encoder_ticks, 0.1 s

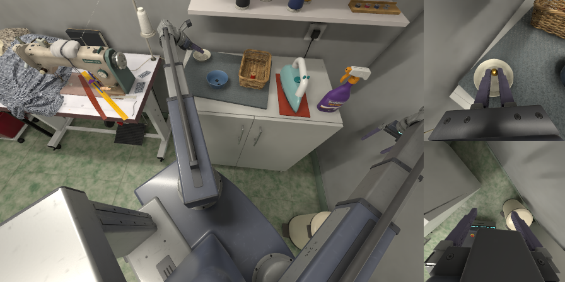R joints 0 150 192 0 -90 0, 793 -169 -9, 0 0 -100, 0 -100 0, 80. L joints 64 151 177 47 -80 100, 539 792 68, 73 -15 -67, -20 -98 1, 15. Torso joints 540. Camera 2 51 671, 30 36 -89, 77 -64 0
2048,150,192,2048,1023,2048,80,2780,151,177,2583,1143,3185,15,540

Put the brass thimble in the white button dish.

2048,150,192,2048,1023,2048,80,2778,155,181,2569,1146,3193,0,540
